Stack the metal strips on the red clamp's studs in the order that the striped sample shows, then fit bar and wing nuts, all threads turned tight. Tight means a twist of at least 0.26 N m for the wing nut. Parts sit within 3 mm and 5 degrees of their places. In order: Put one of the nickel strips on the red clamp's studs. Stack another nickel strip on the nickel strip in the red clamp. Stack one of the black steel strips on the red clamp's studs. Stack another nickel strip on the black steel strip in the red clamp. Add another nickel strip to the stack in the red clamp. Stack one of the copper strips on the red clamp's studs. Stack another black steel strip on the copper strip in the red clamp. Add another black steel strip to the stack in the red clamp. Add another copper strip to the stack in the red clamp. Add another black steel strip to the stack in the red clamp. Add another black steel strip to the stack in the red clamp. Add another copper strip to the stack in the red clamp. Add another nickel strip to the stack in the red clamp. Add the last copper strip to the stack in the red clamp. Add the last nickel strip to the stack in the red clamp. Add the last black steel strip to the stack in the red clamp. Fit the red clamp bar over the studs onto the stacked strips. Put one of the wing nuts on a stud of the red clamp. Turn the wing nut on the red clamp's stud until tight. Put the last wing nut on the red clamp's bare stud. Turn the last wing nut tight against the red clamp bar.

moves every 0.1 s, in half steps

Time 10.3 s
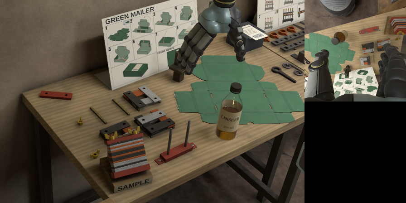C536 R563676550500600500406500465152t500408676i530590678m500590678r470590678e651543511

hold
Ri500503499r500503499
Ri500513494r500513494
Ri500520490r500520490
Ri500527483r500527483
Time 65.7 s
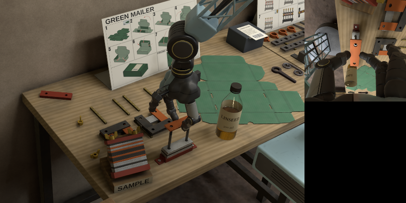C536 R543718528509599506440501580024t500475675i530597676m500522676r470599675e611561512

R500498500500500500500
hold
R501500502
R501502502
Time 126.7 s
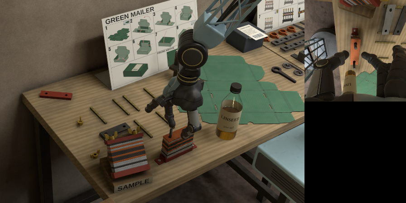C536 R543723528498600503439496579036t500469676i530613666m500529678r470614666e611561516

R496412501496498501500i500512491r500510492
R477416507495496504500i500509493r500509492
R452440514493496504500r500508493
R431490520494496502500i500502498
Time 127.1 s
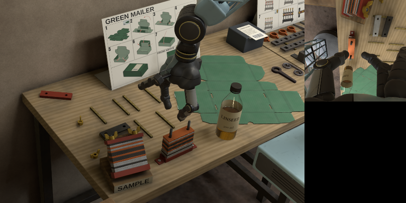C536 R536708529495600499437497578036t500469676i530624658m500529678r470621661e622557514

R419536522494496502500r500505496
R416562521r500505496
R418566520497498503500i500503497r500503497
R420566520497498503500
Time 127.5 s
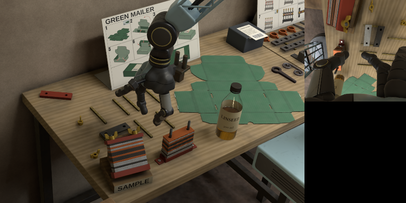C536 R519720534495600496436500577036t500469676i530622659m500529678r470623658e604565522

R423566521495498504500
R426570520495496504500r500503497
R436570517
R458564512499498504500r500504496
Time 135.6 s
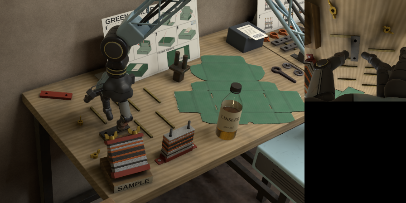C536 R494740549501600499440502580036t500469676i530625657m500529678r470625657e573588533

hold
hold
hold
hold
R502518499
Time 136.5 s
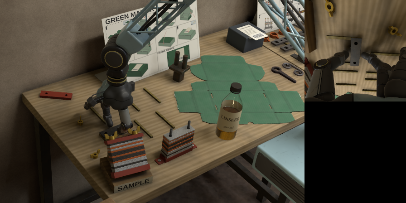C536 R494747549501600499440501580036t500469676i530625657m500529678r470625657e570591533

R500510500t500508500m500491500
R502508499t500506500m500495500
R502510499t500505500m500495500
Rt500503499i500499501m500494498r500499501
Rt500510496i500495505m500483494r500494505
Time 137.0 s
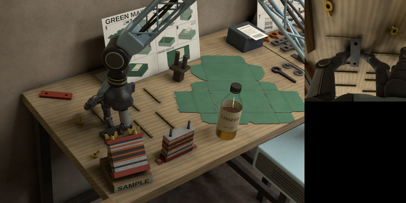C536 R494747549500600500440500580027t500473676i530624657m500524678r470624657e570591533

R500510500t500516494i500493506m500474490r500493506
Rt500518494i500493506m500473489r500492506
R500504500i500492506r500492506
R500486500i500492506r500492506
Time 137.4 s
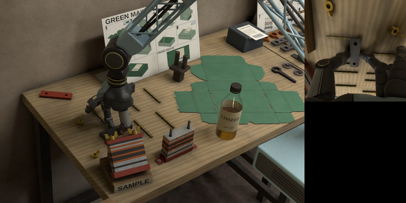C536 R494747549501600499440501580024t500474675i530617664m500521677r470615664e570592533

R500462500i500492506r500492505
R504428499i500492505r500492505e539462498
R511404496i500492505r500492505e554450493
R530402490i500494504r500492505e564440483
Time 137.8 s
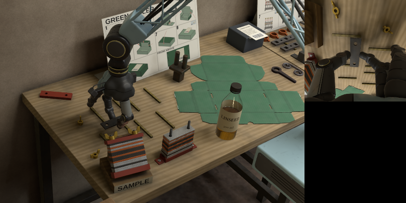C536 R495735549500600500440500580024t500475675i530606671m500521677r470606671e577585532

R552414479i500494503r500492505e570438475
R574436470e573440472
R589458465e575446471
R597470462i500496502r500499500e574450470
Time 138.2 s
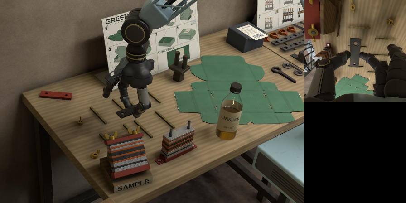C536 R509720543500600500440500580024t500475675i530600674m500521677r470598675e593572526

R599474462
R596476460
R596478460i500497501r500498501
R596480460
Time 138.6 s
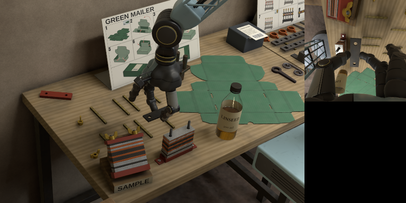C536 R529715534499600500440500580024t500475675i530596676m500521677r470597675e609562519

R591488464
R563508475
R532528488
R511526496
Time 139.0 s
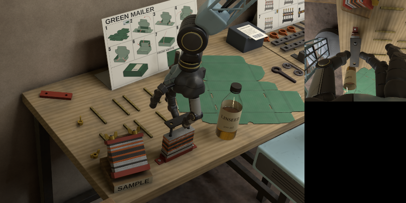C536 R543716529500600500439500580024t500475675i530595676m500521677r470596676e617559515

hold
R502498499
hold
hold
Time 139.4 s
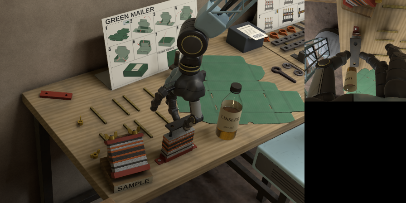C536 R544718529500600500440500580024t500475675i530595676m500521677r470596676e616559516

hold
R501500502498502501500
R499502503
R499506503
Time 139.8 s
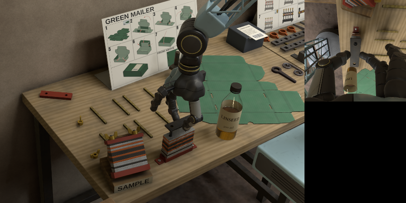C536 R543718529500600499440501580024t500475675i530595676m500521677r470596676e616559516

R500512500
R502522499
R500530500
R500528500
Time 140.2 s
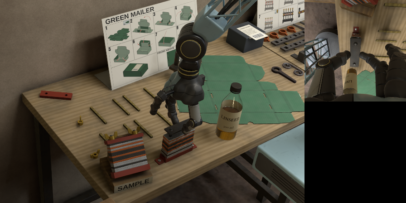C536 R543723529500600499440501580024t500475675i530595676m500521677r470596676e613561517

R500522500t500513495m500481493
R502514499t500505499m500493498
R500506500t500499500m500500501
Rm500500499
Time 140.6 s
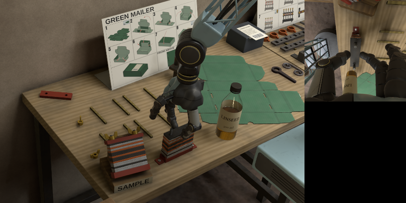C536 R544726529500600499440501580025t500474676i530595676m500523678r470596676e610562518

Rm500500499
Rt500499500m500500499
Rt500497500m500502500
Rt500496500m500503500
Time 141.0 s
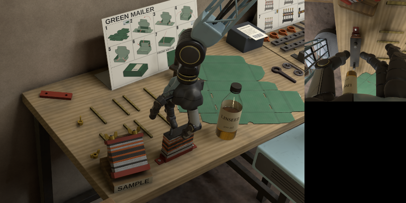C536 R543726529500600499440501580029t500472676i530595676m500524678r470596676e610562518

Rt500497500
R500498500t500500499i500512494r500512493
R500482500t500497500i500519489m500505500r500517490
R500460500t500493500i500522486m500508500r500517490
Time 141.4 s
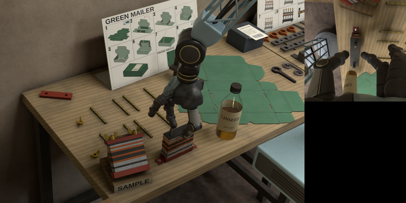C536 R543726529500600499440501580034t500470676i530601673m500527678r470601673e611561518

R495436504t500490500i500516489m500511500r500516489
R488426508t500490500i500511491m500510500r500513490
R478446516i500507495
R471474520r500505496
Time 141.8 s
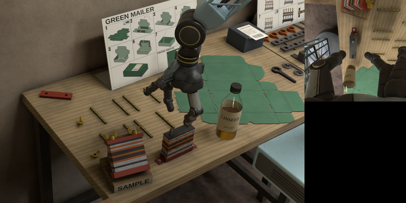C536 R541711530500600499440500580057t500459676i530622659m500539678r470622659e619558515

R480494515
R491498505i500501499r500501499
hold
hold
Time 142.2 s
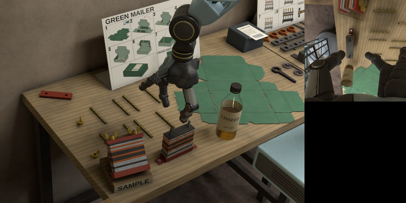C536 R538710532500600499440501580059t500458676i530624657m500540678r470623659e618559516

Rr500503497
Rt500492503m500508502
Rt500476505m500524504
Rt500460503m500537503
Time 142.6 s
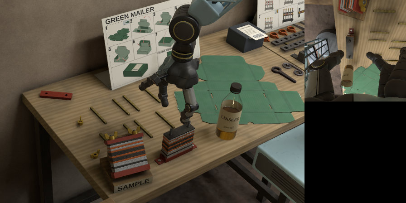C536 R538711532500600499440501580068t500454677i530625657m500545679r470622659e618559516

Rt500459498m500536499
Rt500471496m500527496
Rt500485496
Rt500493497
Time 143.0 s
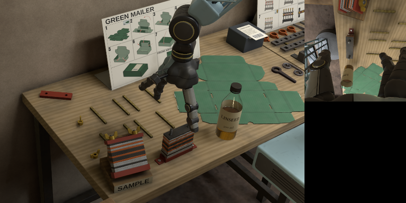C536 R538711532500600499440501580152t500410677i530625657m500588679r470622659e618559516

Rt500497498
R497500503500498500500t500500499m500499500r500502498
R479504513500486500500t500504500m500495500
R458510526500472500500t500508500m500492500
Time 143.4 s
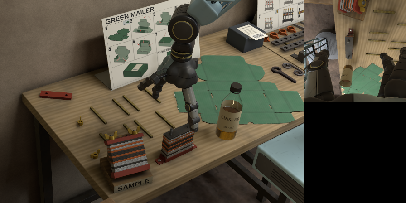C536 R538711533500600499439501579152t500409676i530625657m500589679r470622659e617559517

R435516540501456502500t500510500m500491500
R420518551501446502500t500510499m500490499
R413518556501440502500t500509499m500490499
R411518556501440502500t500507499m500490499
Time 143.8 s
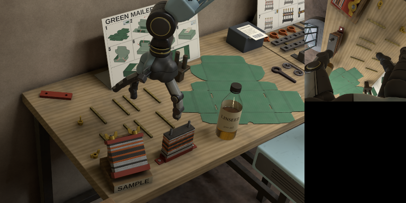C536 R521714543500600499413501550129t500422676i530625657m500574678r470621660e604566527

R410518554501442502500t500506500m500490500
R410518554501442504500t500507500m500490500
R411518556501440504500t500508500m500489500
R413518556501440504500t500508500m500489500
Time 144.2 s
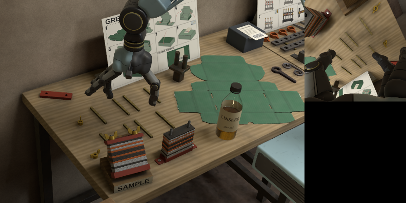C536 R502718555500600499400500508109t500430676i530625657m500562678r470621660e592576539

R411518556501442504500t500508500m500489500
R410520554501442502500t500508500m500489500
R410518554501440502500t500509500m500488496
R410518554501440504500t500509500m500488490
